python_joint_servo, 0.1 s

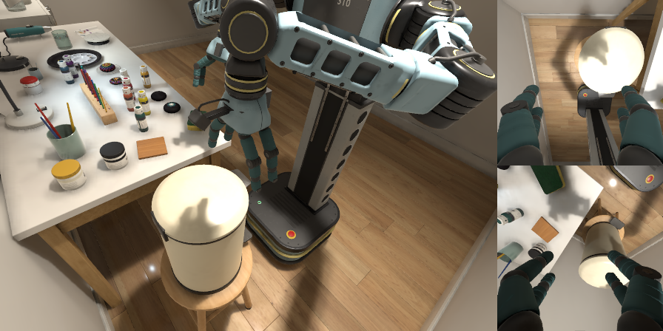R joints 56 48 -59 138 -124 102 132, 402 -135 994, 38 4 -93, -51 84 -18, 76, tips 19 -45 131, 19 47 131, -19 47 131, -19 -47 131. L joints 86 34 -72 78 -97 104 -48, 553 187 1046, 0 0 -100, 0 -100 0, 112, tips 19 66 131, 19 -66 131, -19 -66 131, -19 66 131. Torso joints 717. Camera 770 444 1360, -48 -52 -70, -78 63 7
right.servo_j([0.984, 0.846, -1.033, 2.404, -2.166, 1.780, 2.312])
right.gripper.move(0.076)
right.move_thumb(0.019, -0.045, 0.131)
right.move_index(0.019, 0.047, 0.131)
right.move_middle(-0.019, 0.047, 0.131)
right.move_ring(-0.019, -0.047, 0.131)
left.servo_j([1.497, 0.591, -1.262, 1.354, -1.692, 1.815, -0.834])
left.gripper.move(0.112)
left.move_thumb(0.019, 0.066, 0.131)
left.move_index(0.019, -0.066, 0.131)
left.move_middle(-0.019, -0.066, 0.131)
left.move_ring(-0.019, 0.066, 0.131)
torso.move(0.717)

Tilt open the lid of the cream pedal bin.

right.servo_j([0.985, 0.685, -1.323, 2.381, -2.557, 1.737, 2.217])
right.gripper.move(0.056)
right.move_thumb(0.019, -0.034, 0.131)
right.move_index(0.019, 0.036, 0.131)
right.move_middle(-0.019, 0.036, 0.131)
right.move_ring(-0.019, -0.035, 0.131)
left.servo_j([1.489, 0.732, -1.251, 1.368, -1.688, 1.817, -0.959])
